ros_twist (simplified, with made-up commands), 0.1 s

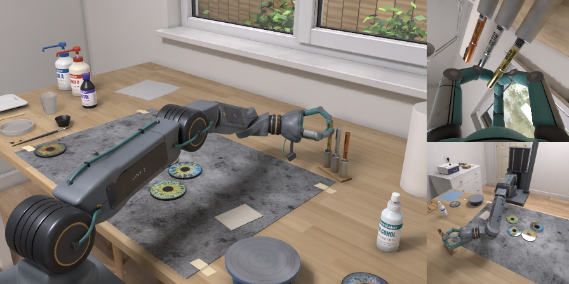R 891 -59 125, 62 -78 -3, 78 62 1, 6, tips 0 -16 132, 4 6 130, -7 6 130. Camera -216 -711 665, 63 65 -42, 72 -70 -1

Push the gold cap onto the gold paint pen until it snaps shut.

twist: {linear: {x: -0.010, y: 0.000, z: -0.019}, angular: {x: 0.00, y: 0.00, z: 0.00}}
gripper: {position: 0.000}
thumb: {thumb_x: 0.000, thumb_y: 0.000, thumb_z: 0.000}
index: {index_x: 0.000, index_y: 0.000, index_z: 0.000}
middle: {middle_x: 0.000, middle_y: 0.000, middle_z: 0.000}
